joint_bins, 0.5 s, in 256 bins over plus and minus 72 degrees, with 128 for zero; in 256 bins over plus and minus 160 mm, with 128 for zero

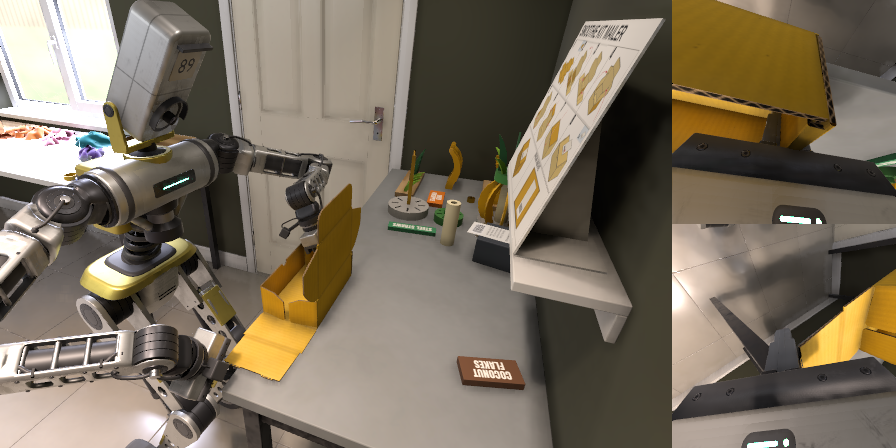R joints 48 68 -64 115 95 -56 34, 388 -185 791, 10 58 -81, -6 82 57, 0. L joints 64 50 -71 127 49 -92 77, 430 181 840, 45 4 -89, -10 99 0, 9. Torso joints 321. Base. Camera 795 -565 1407, -39 79 -47, 89 45 2

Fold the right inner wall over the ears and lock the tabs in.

140 127 133 134 132 116 139 0 128 128 128 128 128 128 128 16 128 128 128 128
